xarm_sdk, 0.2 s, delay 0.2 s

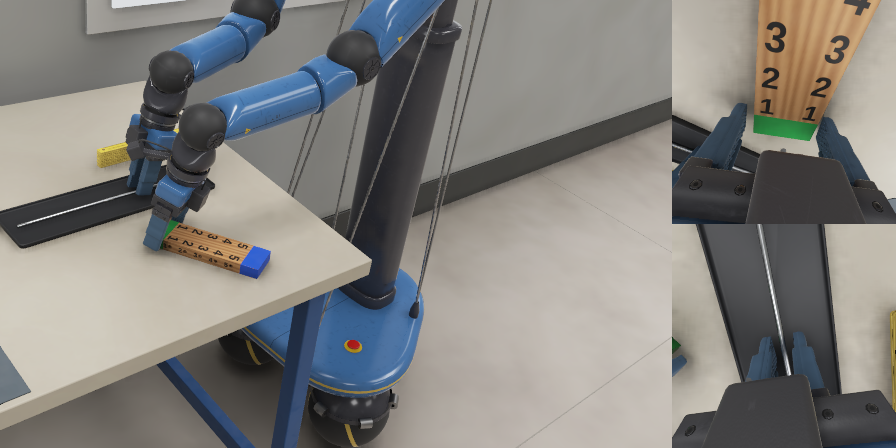R 644 -19 19, 26 -2 -97, -6 -100 0, 21. L 691 122 20, 12 -23 -97, 89 45 0, 76. Camera 1399 1040 835, -66 -51 -55, -68 71 15
right.set_servo_cartesian([643.9, -18.9, 19.1, 179.9, -15.0, -3.5])
right.set_gripper_position(190)
left.set_servo_cartesian([691.3, 121.5, 19.7, 180.0, 14.9, 116.6])
left.set_gripper_position(687)

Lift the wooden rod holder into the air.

right.set_servo_cartesian([644.2, -18.8, 18.7, 179.8, -15.0, -3.5])
right.set_gripper_position(0)
left.set_servo_cartesian([691.5, 121.6, 18.4, 180.0, 14.9, 116.6])
left.set_gripper_position(265)
